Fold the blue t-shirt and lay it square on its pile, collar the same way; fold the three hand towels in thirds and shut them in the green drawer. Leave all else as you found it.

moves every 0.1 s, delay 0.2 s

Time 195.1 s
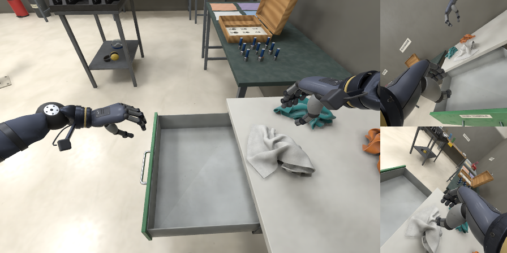C549 R568578335496598517474483595042t515518624i521575625m504575625r488576621l473578609e637555256 L456610345547587517419550471036t515479624i521428625m504428625r487427622l473425609e371573264 E500548

B500500433
L501499500 B500500428
R501500499 B500500425
B500500423
B500500423
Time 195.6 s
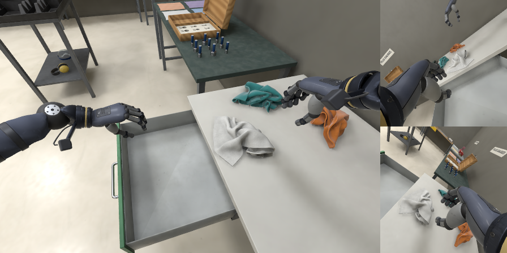C549 R568578335495598517474483595042t515518624i521575625m504575625r488576621l473578609e636555257 L457610345547587517418550471036t515479624i521428625m504428625r487427622l473425609e371573263 E500548

B500500424
B500500428
B500500433
B500500440
B500500448
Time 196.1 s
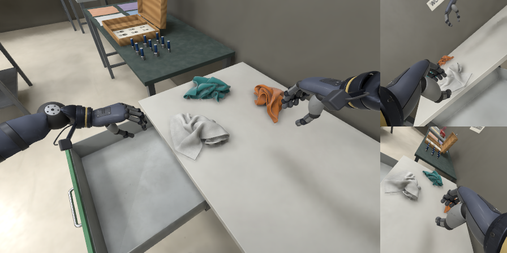C549 R568578335495598517474483595042t515518624i521575625m504575625r488576621l473578609e637555257 L457610345547587517418550471036t515479624i521428625m504428625r487427622l473425609e371573263 E500548

R499500500 B500500458
L498500500 B500500468
R499500501 B500500479
R498499501 B500500491
L499500499
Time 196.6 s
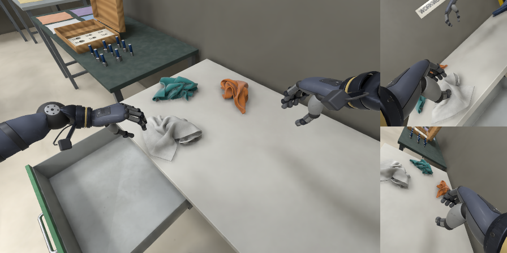C549 R568579335495598517474483595042t515518624i521575625m504575625r488576621l473578609e637555254 L456610345547587517418550471036t515479624i521428625m504428625r487427622l473425609e371573266 E500548

hold
hold
hold
hold
hold
L501498502501499499500
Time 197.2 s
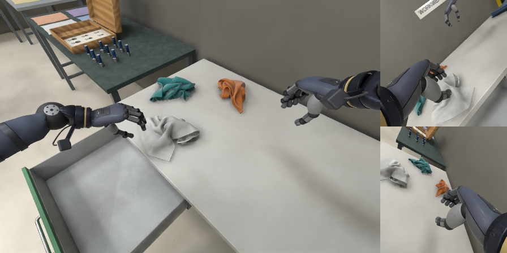C549 R568578335495598517474483595042t515518624i521575625m504575625r488576621l473578609e637555254 L456610345547587517418550471036t515479624i521428625m504428625r487427622l473425609e372573266 E500548

L502496506502498497500
L504493512503497495500
L505489518504495494500e503501506
L505486523506494492500e504499509
L505484528507491491500e505502509
